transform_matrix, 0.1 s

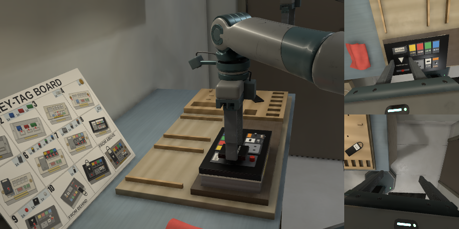R 477 -330 217, 0 0 -100, 0 -100 0, 128. L 433 510 110, 0 0 -100, 12 -99 0, 51. Base. Camera 210 1177 469, 46 -81 -36, -88 -46 -7
right matrix: 1.000 -0.001 -0.002 0.477 -0.001 -1.000 -0.001 -0.330 -0.002 0.001 -1.000 0.217; gripper: 0.128
left matrix: 0.992 0.125 -0.003 0.433 0.125 -0.992 0.000 0.510 -0.003 0.000 -1.000 0.110; gripper: 0.051
base: 0.000 0.000 0.000

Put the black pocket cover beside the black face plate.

right matrix: 1.000 -0.001 -0.002 0.476 -0.001 -1.000 -0.001 -0.330 -0.002 0.001 -1.000 0.216
left matrix: 0.992 0.125 -0.003 0.432 0.125 -0.992 0.000 0.512 -0.003 -0.001 -1.000 0.107; gripper: 0.037
